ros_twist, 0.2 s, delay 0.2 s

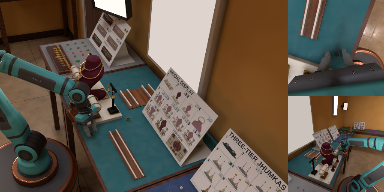R 403 -112 22, 21 -18 -96, -64 -77 0, 38. Camera 473 -1267 1125, 12 79 -60, 99 -11 6

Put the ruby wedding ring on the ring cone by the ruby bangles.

twist: {linear: {x: -0.002, y: 0.002, z: -0.002}, angular: {x: 0.00, y: 0.00, z: 0.00}}
gripper: {position: 0.038}
